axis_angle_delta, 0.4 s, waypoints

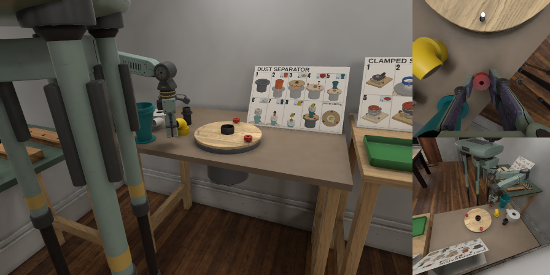R 443 -249 60, 0 0 -100, -100 -4 0, 31. Base. Camera -527 -283 437, 91 -10 -40, -13 -99 -5

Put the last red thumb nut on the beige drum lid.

position: 0.0 -3.1 1.6; rotation: 0.00 0.01 1.00 37.4; gripper: 0.0
base: 0.0 0.0 0.0
